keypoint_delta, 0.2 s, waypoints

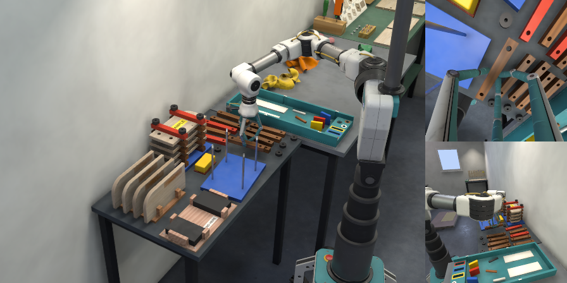R 148 1372 1971, 0 100 0, 47 1 88, 17, tips 0 -22 199, 6 9 196, -5 9 196. Base. Camera 1437, 0 57 82, 100 0 0

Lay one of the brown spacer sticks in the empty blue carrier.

R494443469507500515492500488t500519495i490488495m509487495 B500500500
